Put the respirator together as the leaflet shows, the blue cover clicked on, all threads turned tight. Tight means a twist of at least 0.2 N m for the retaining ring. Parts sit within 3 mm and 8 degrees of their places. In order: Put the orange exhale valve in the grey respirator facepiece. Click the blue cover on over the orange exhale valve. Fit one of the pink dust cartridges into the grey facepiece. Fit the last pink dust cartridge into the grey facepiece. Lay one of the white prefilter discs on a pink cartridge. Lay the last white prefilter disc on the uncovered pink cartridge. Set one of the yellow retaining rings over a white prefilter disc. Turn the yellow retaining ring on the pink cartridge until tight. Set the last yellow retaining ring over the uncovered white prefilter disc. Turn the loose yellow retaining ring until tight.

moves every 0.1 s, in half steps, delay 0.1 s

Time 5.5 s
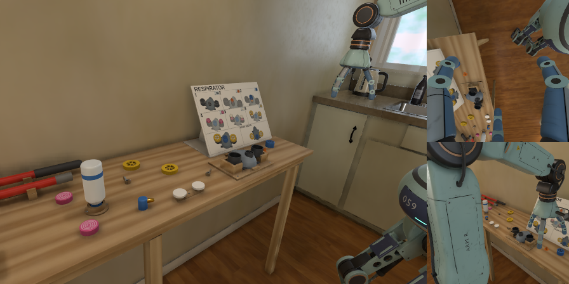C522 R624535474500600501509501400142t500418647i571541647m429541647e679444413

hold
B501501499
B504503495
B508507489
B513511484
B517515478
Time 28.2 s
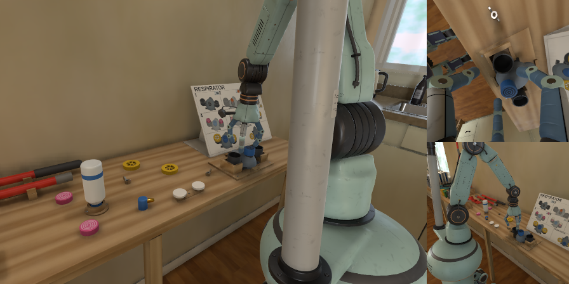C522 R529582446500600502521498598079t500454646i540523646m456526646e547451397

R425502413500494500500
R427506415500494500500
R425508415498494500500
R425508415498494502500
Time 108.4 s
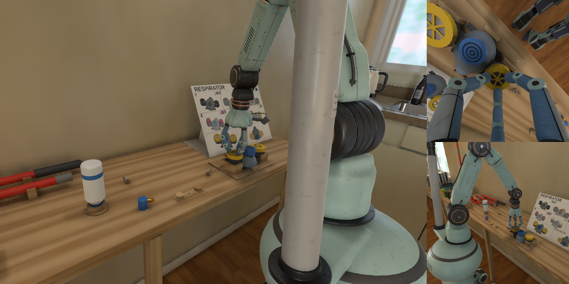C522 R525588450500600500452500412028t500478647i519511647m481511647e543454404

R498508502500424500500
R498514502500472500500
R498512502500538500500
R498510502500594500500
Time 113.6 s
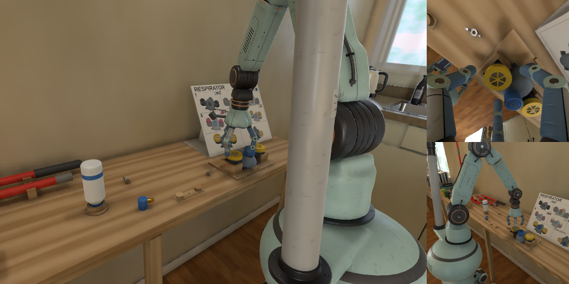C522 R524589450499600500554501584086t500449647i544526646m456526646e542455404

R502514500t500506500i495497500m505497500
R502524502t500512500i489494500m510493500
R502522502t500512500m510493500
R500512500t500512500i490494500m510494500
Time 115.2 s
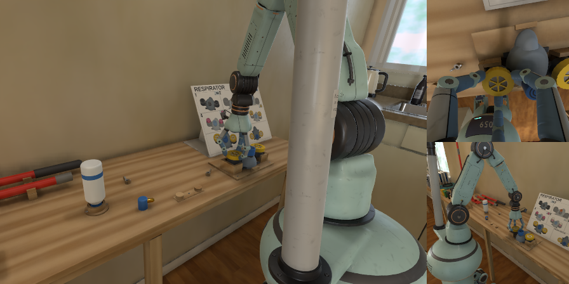C522 R525593450500600500600500506050t500468645i529517645m472518645e541457407

Rt500524491i470482485m528480485
hold
Rt500518494i477486490m522485490
Rt500506498i492495498m508495498
R498498500t500499500i501501500m499501500
R498496500t500497500i503502500m498502500
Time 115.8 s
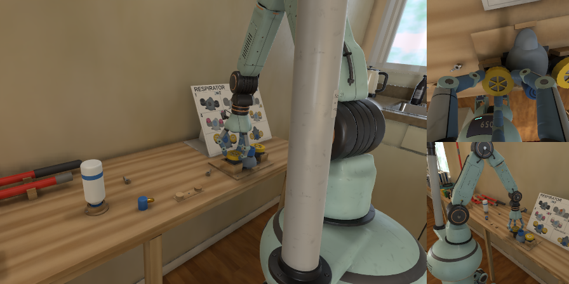C522 R525593450500600500600500505051t500466646i529517646m471518646e541457407

R500496500500494500500t500496500i504502500m496502500
R500496500500464500500t500490500i508504500m492504500
R500498500500434500500m492503500
R500500500500420500500t500494501m494502501
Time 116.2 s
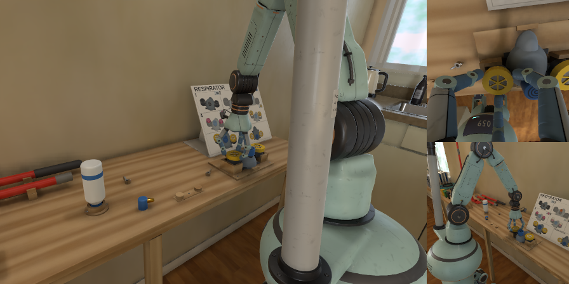C522 R525592450500600500599500516062t500461646i533520646m467520646e541456407

R500500500500416500500
R500500500500416500500
R500500500500420500500
R502502500500452500500
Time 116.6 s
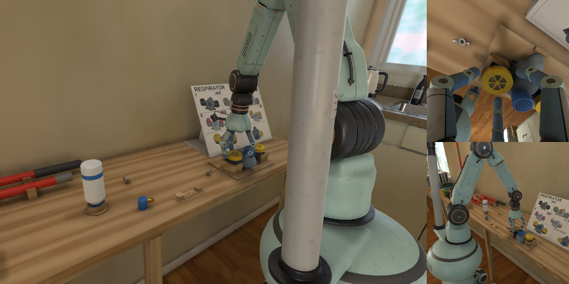C522 R525592450500600500571500570074t500455647i538522646m461523647e541456407

R502502500500484500500
R502504500
R500504500
hold
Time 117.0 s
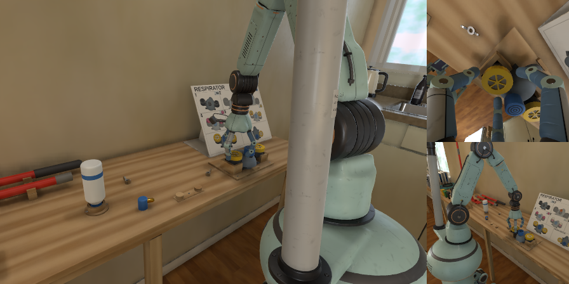C522 R525592450500600500554500584074t500455647i539522646m461523647e541456407

hold
hold
Rt500511500i490494501m510494500
Rt500512498i486492498m515491497
R498500500t500504500i497498501m503498500
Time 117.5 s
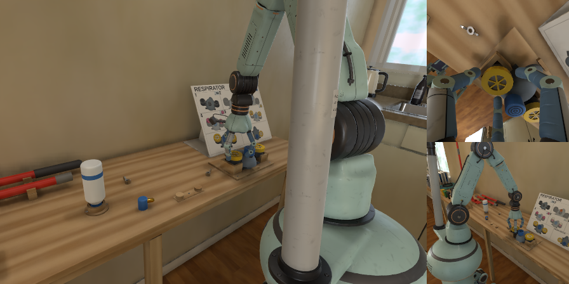C522 R525593450500600500554500584065t500460647i535520647m465520647e541457407

Rt500503500i498498500m503499500
Rt500517495i481489493m520489493
Rt500533486i462478478m538478478
Rt500539479i456475468m545474467
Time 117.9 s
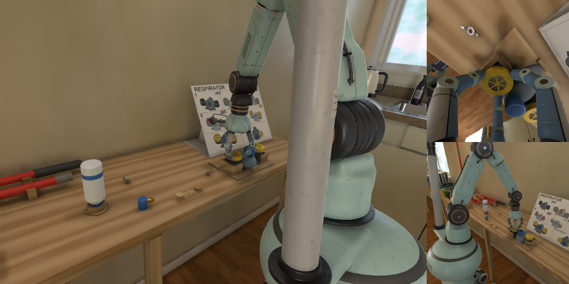C522 R525593450500600500554500584052t500466646i529516646m470518646e541457407

Rt500533484i462478475m539477474
Rt500528488i467481481m534479480
Rt500525490i470483484m531479483
R500500500500522500500t500523491i472484486m529480485
R500500500500562500500t500522492i473485487m527481486
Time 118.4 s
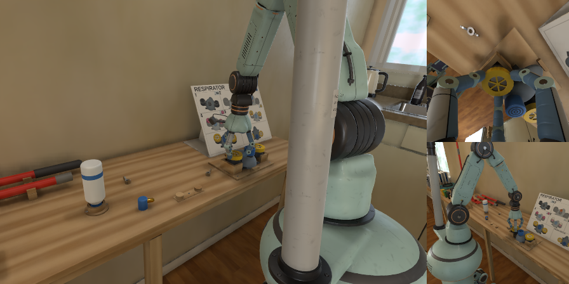C522 R525593450500600500556500583050t500467645i528516646m471518646e541457407

R500500500500590500500t500521492i474486487
R500500500500600500500m526482487
R500500500500588500500t500520493i473488488m525481488
R500500502500568500500i472490488m523480488
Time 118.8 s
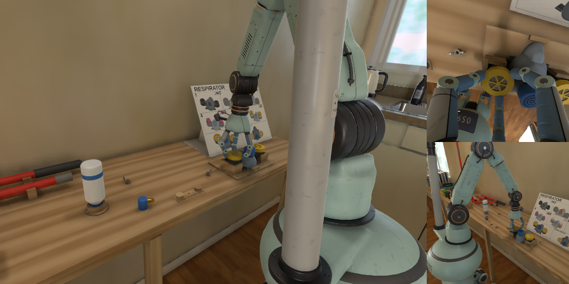C522 R525593450500600500594500533051t500467646i532512646m474521646e541457407

R500500502500544500500i468495488m518475489
R500500500500524500500t500519494i469501490m515471489
R500500498500512500500t500517494i471505491m512470490
Rt500515495i473509493m509469491
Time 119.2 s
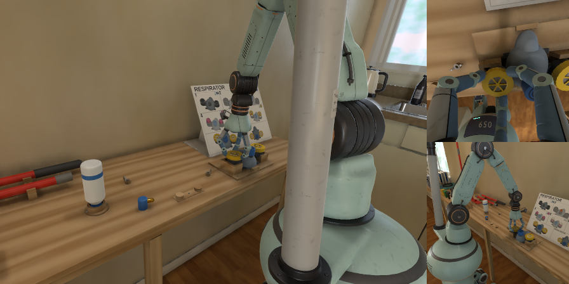C522 R525593450499600500600501508050t500467646i531507645m476526645e541457408

Rt500514496i475511494m507470492
Rt500513496i477511495m507472493
Rt500514495i478505493m509473492
Rt500508498i490498498m506487497
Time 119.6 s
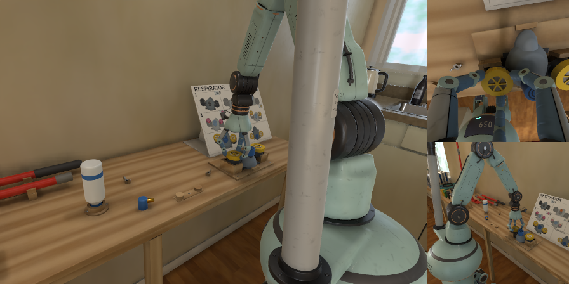C522 R525593450499600500600501508051t500466646i528516646m473522646e541457408

R500498498t500501500i501497500m501501500
R500496498t500498500i503498500m499502500
R498496500t500496500i503500500m497503500
R498484500t500490500i509505500m490503500
R500466500t500490500i510507500m488501500
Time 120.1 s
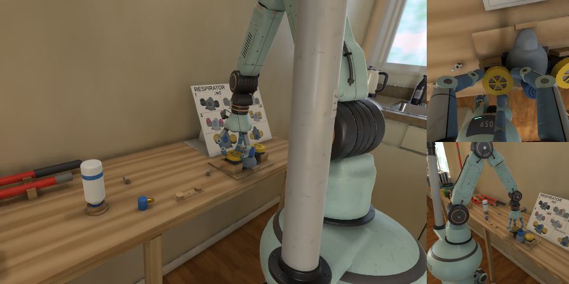C522 R525592450500600500600500506058t500463646i532515646m472525646e541456407

R502442498t500493500i507507500m490499500
R504420496i503504500
R512412488m498498500
R524414476
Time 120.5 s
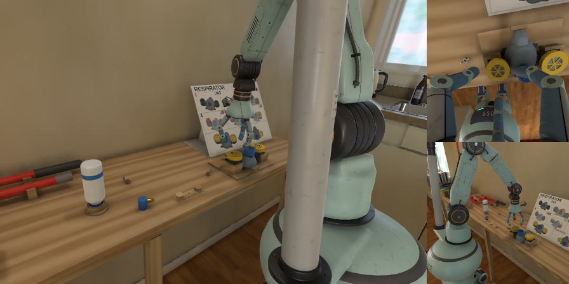C522 R525578449499600500600501506075t500455646i540522646m461524646e545451398

R533424466
R537442459
R533458464
R522476476
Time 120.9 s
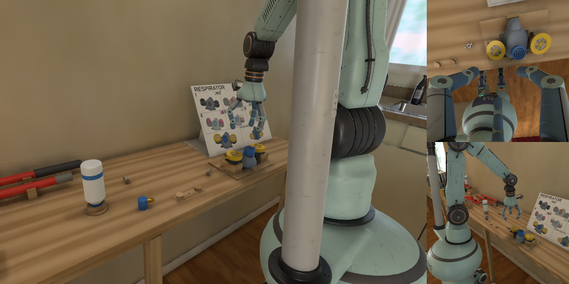C522 R533563442499600500600501506075t500454646i540522646m460523646e553445380

R512488488
hold
hold
hold
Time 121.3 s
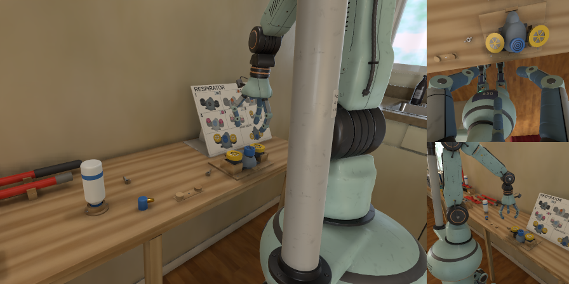C522 R535561439500600500600500506075t500454646i540522646m460523646e555444374

hold
hold
hold
hold
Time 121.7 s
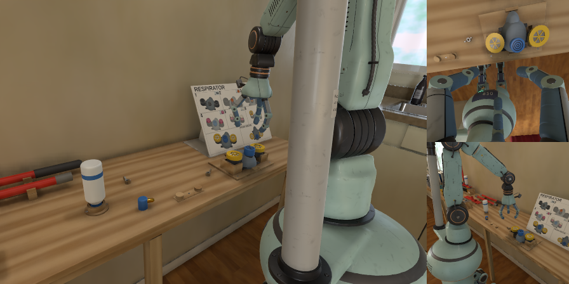C522 R535561439500600500600500506075t500454646i540522646m460523646e555444374

hold
hold
hold
hold
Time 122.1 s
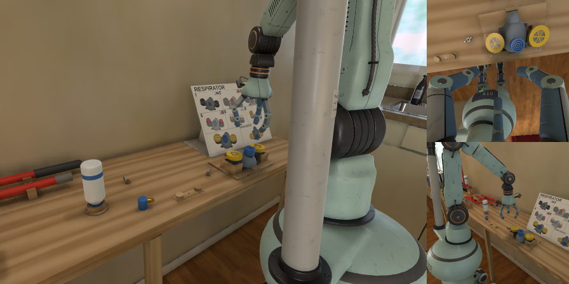C522 R535561439500600500600500506075t500454646i540522646m460523646e555444375

done
